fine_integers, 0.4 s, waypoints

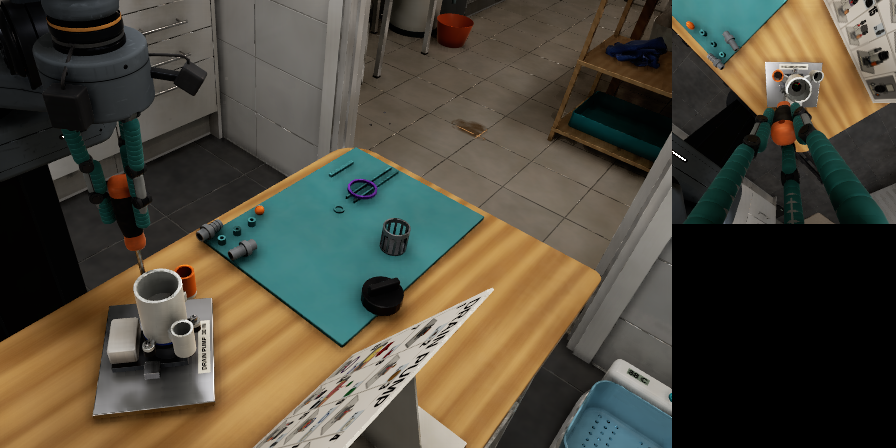R 391 53 242, 2 1 -100, 99 10 2, 31. Base. Camera 880 -180 672, -47 60 -65, 74 67 8
39102,5334,24158,20973,23201,323,3076,0,0,0

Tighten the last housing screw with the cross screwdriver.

39142,5328,26922,20992,23192,322,1833,3,-1,0
